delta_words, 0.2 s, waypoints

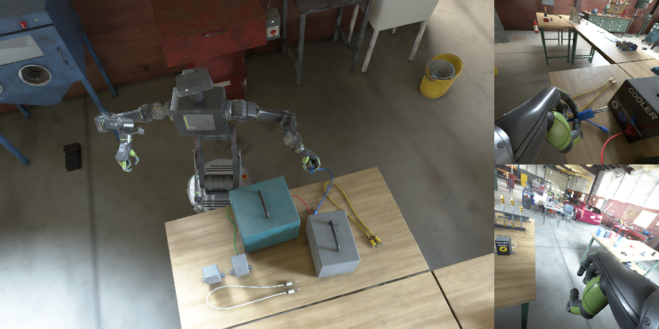R -676 1671 978, 23 91 -35, -36 -26 -90, 16, tips 17 25 106, 17 68 107, 6 44 74, -10 40 66, -21 39 59. L 237 1821 1012, 4 75 -66, -97 -12 -19, 0, tips 16 -36 107, 20 -54 109, 6 -45 62, -10 -43 55, -22 -42 51. Base. Camera 2040, -5 86 51, 100 6 0

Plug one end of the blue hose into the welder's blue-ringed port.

R left 1 down 1 away 1 tipaway 0 open 1t500500501i500501500m500500501r500500500l500500500 L left 1 tipaway 0 open 1t503491496i500509495m500501501r500500500l500500500 B488448518
